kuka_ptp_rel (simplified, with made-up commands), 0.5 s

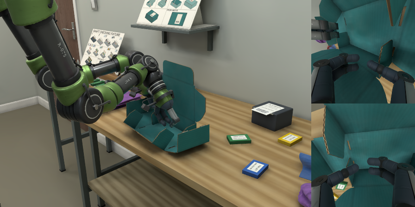R joints -27 14 86 -43 -106 -68, 546 -80 68, 22 -2 -98, 0 100 -2, 18, tips 0 -18 128, 12 17 130, -12 18 130. L joints -6 14 85 4 -84 -84, 601 62 81, 18 -71 -68, 18 71 -69, 16, tips 0 17 129, 12 -16 130, -12 -16 130. Torso joints 676. Base. Camera -68 -1004 575, 48 80 -35, 85 -53 -4

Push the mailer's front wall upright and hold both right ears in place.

R: PTP_REL {A1 0.47, A2 -4.01, A3 7.71, A4 -3.12, A5 -2.16, A6 -2.64}
R: GRIP(9.8)
R: SET_thumb({thumb_x 0.0, thumb_y 2.0, thumb_z 0.0})
R: SET_index({index_x 0.0, index_y -1.0, index_z -0.5})
R: SET_middle({middle_x 0.0, middle_y -1.6, middle_z -0.4})
L: PTP_REL {A1 0.00, A2 0.05, A3 -0.08, A4 0.00, A5 0.02, A6 0.00}
L: GRIP(28.3)
L: SET_thumb({thumb_x 0.0, thumb_y 1.0, thumb_z 1.1})
